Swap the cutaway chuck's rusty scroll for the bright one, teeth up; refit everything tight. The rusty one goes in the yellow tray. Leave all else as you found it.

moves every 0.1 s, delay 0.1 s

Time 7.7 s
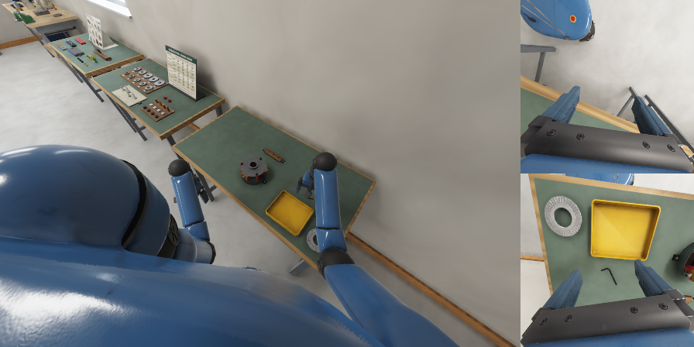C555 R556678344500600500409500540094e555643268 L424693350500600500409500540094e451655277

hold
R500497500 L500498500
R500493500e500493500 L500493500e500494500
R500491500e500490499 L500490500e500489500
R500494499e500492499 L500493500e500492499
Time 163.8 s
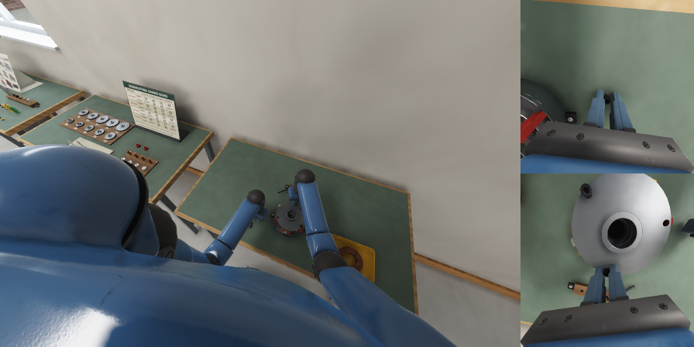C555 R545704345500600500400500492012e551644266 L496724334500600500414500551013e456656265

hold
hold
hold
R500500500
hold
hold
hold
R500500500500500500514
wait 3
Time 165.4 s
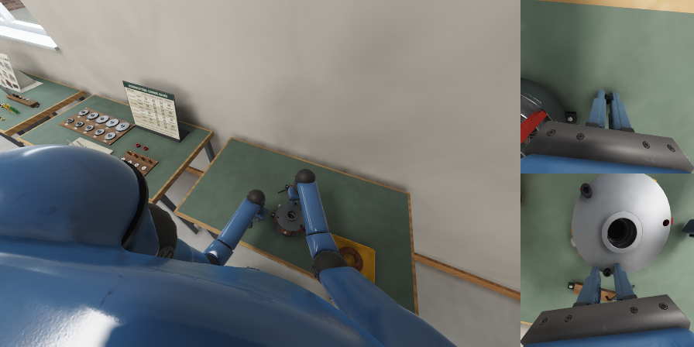C555 R545704345500600500400500492026e551644266 L496723334500600500414500551012e455656265

R514485489500505500500 L500465500
R524487481500508500500 L502455499
R535493473500510500500 L507452498500502500500
R543499468500513500500 L517456496499506500500
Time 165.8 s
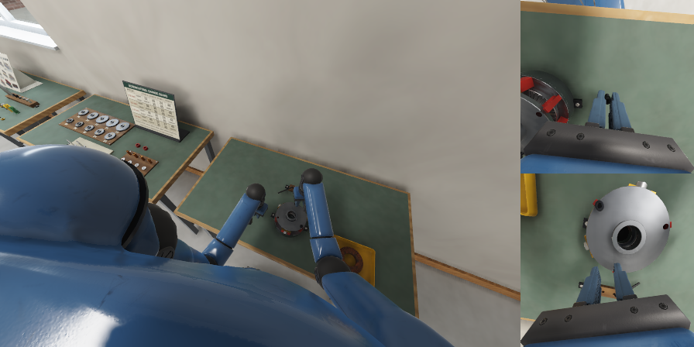C555 R551698340500600500400500499026e553647261 L497709333500600500414500551012e456656265

R545501465500514500500 L534469493499511500500
R545502466500514500500 L547483490500514500500
R545502466500514500500 L550496489500515500500
R545503466499514499500 L542506491499513500500
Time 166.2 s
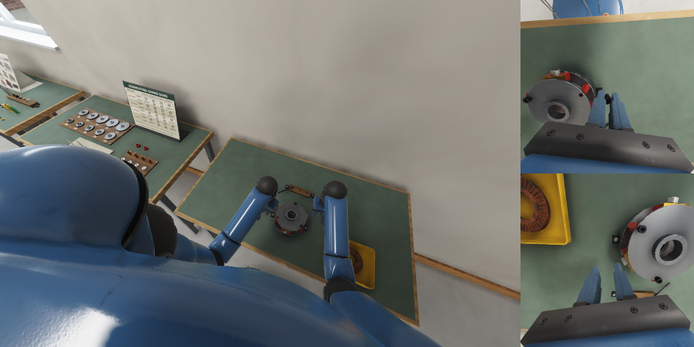C555 R571698326500600500402499520026e558652248 L510695331500600501423500563012e460655271

R545504466499513499500 L523513495499507499500
R543504467500513500500 L508513498500503499500
R538504470500512500500 L500508499
R532503475499510499500
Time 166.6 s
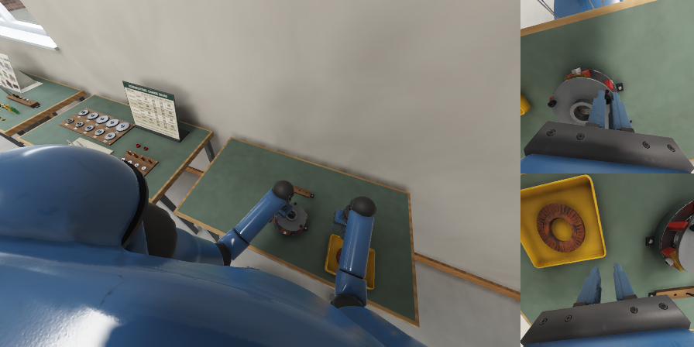C555 R590699310499600500408499540026e560654237 L522699328500600500431500573012e464655274

R523502483499507499500
R514502490500504499500
hold
hold
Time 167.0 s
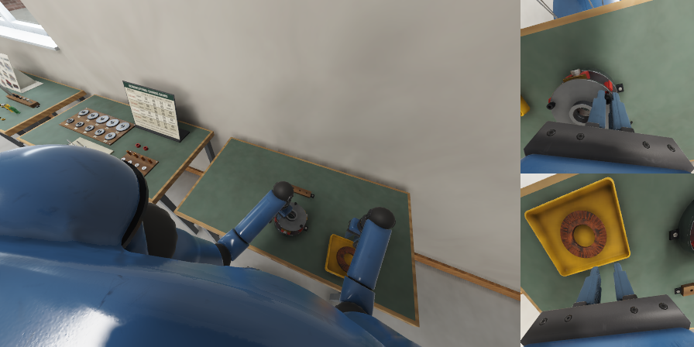C555 R601701302500600500413500550026e561655234 L522699328500600500431500573012e464655274

hold
hold
hold
hold
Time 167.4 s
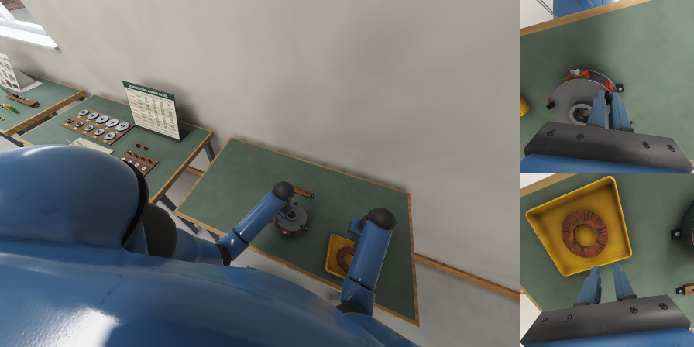C555 R601701302500600500414500550026e561655234 L522699328500600500431500573012e465655274

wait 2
L501503499
L501507499
L501508500
L500507500
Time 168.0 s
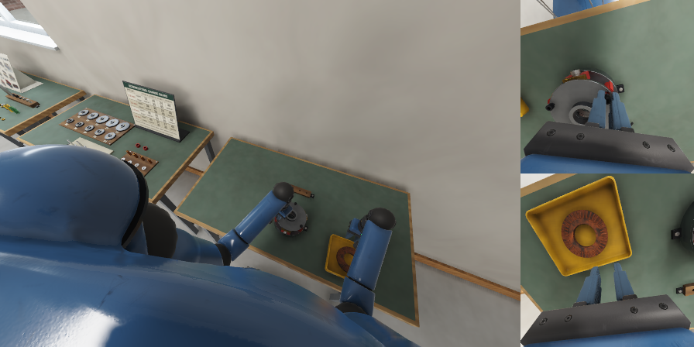C555 R601701302500600500414500550026e561655234 L522701328500600500431500573012e464655274

L500506500
L500506500
hold
hold
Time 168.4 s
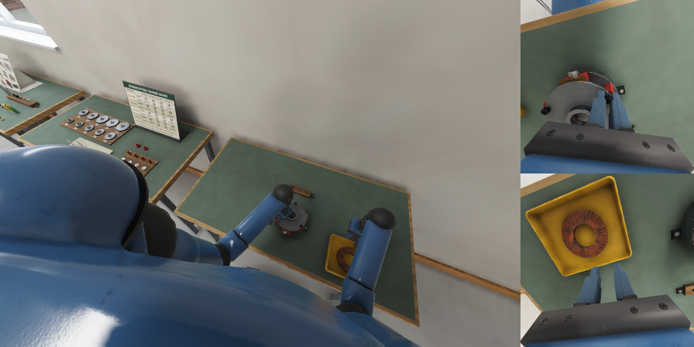C555 R601701302500600500414500550026e561655234 L522704328500600500431500573012e464655274

L500501499500500500514
hold
hold
hold
hold
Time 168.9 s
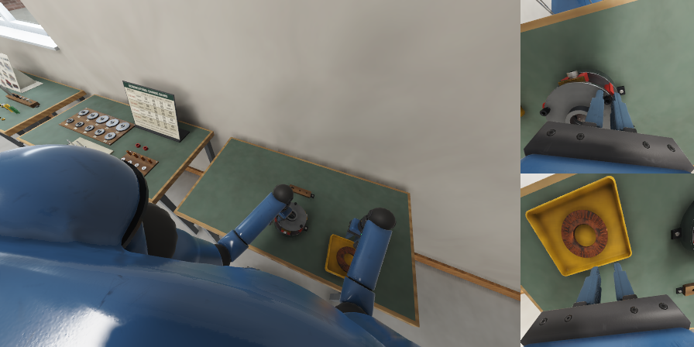C555 R601701302500600500414500550026e561655234 L522704328500600500431500573025e464655273

L500499500
R499499501 L500498500
R494499505500496500500 L500493501
R487498511500491500500 L498488502500499500500
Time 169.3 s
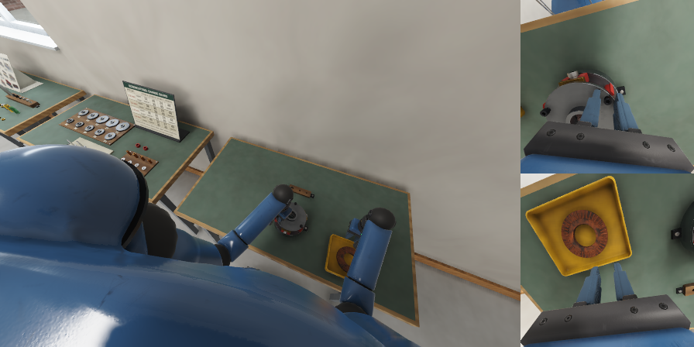C555 R601701302500600500414500550026e561655234 L522704328500600500431500573026e464655273

R475497521500483500500 L490484506500496500500
R465496530500475500500 L480484512500493500500
R458495536500470500500 L467491520500488500500
R454495539500468500495 L458498526500484500500
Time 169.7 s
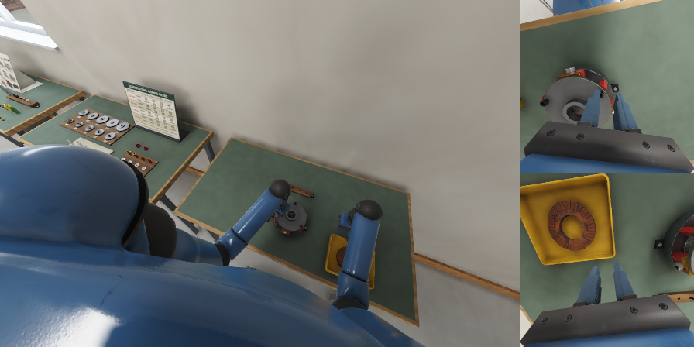C555 R591699311500600500404500527026e560654238 L517698331500600500427500569026e463655274

R453496540500468501500 L454502529500483500500
R454497539500468501487 L454503529500483500500
R454498539500468501500 L454504529500483501500
R454498539500468501488 L455505529500483501500
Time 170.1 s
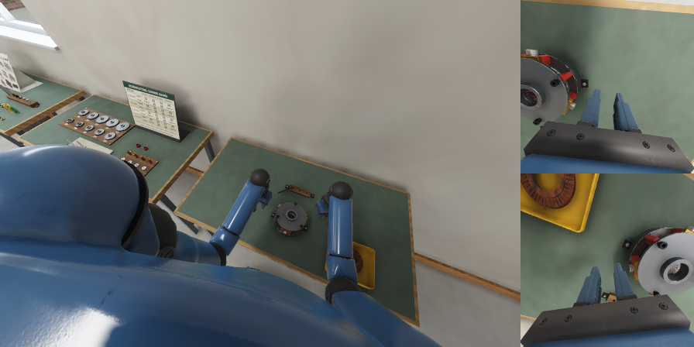C555 R571698329500600499403500477019e559651251 L498698343501600500412501548026e461655274

R454499540501467500500 L458505527501485500500
R456501538501469500495 L463504523501487500500
R464507530500475501500 L473503516500490501500
R476513521500483501500 L484501510500494501500
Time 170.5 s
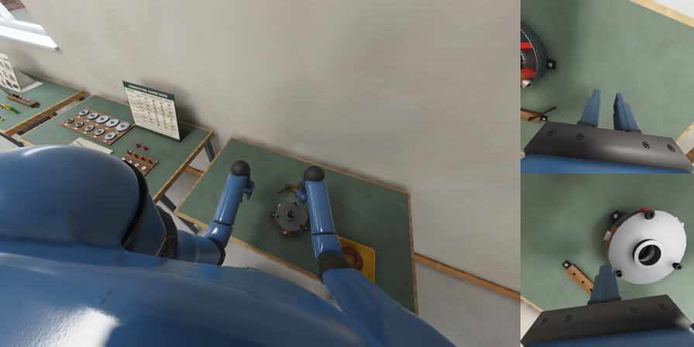C555 R550698346501600499425500434000e553644267 L480700355501600500404501527026e459655278

R488515510501491500500 L493500505
R498513501
R505507493
R509502488 L501499499
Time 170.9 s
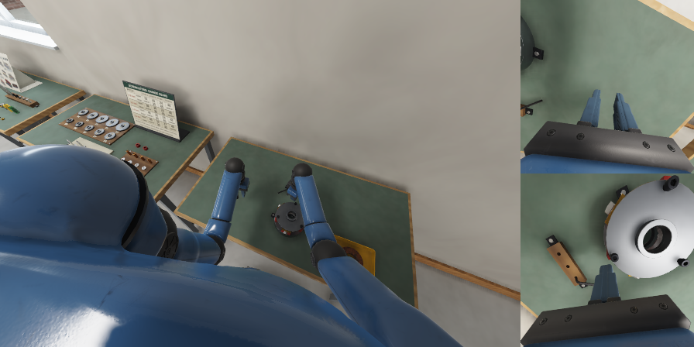C555 R543704352501600499438500422000e550640272 L475701357501600500402501521026e459654280

R511500486 L500499499500499500500
R514500484
R514500486
R511500488 L500499498
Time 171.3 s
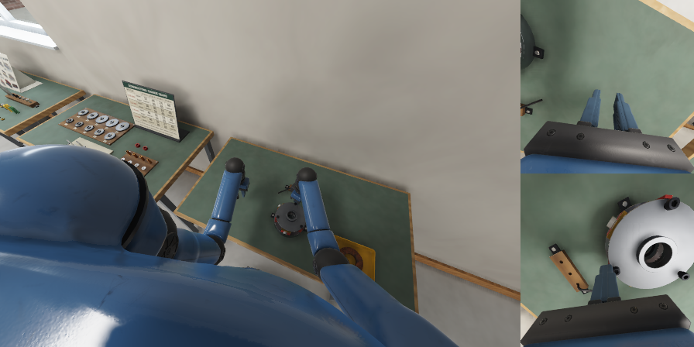C555 R548704347500600501437501422000e552644266 L475701357500600500402500521026e459654279

R504499491
R496499492
R491500492
R489500489
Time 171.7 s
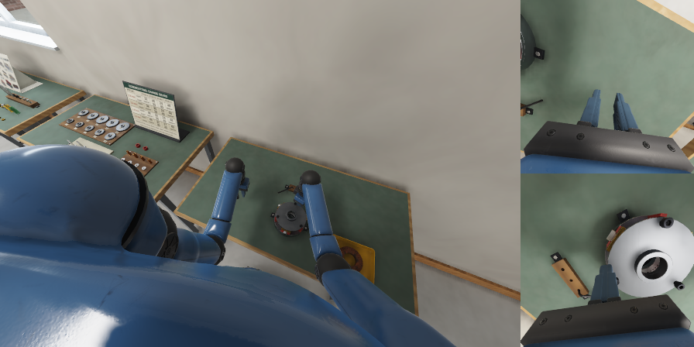C555 R550704344501600500437501422000e552645264 L475700357500600500402500521026e458655280

R490500489
R492499492
R493499499
R492499507
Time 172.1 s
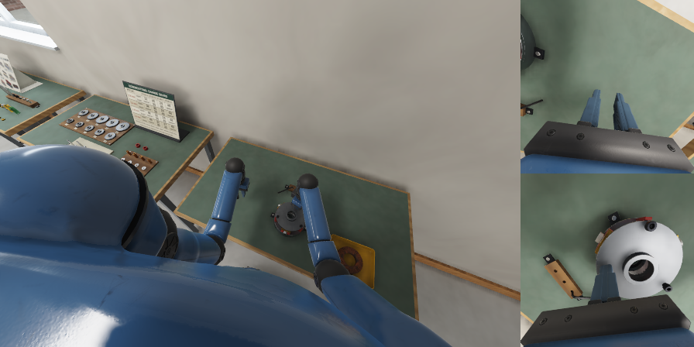C555 R547704340501600500437500422000e552647260 L475701357500600500402500521026e459655280

R489499513
R487499516
R486499514
R489499511
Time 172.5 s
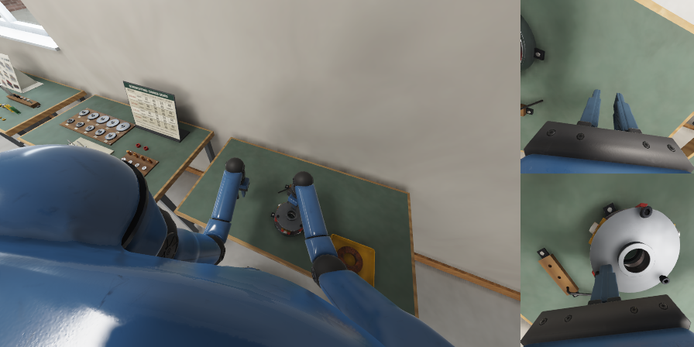C555 R542705343500600499437499422000e550645265 L475700358500600500402500521026e459655281

R497499509
R505499507
R509499507
R509499509
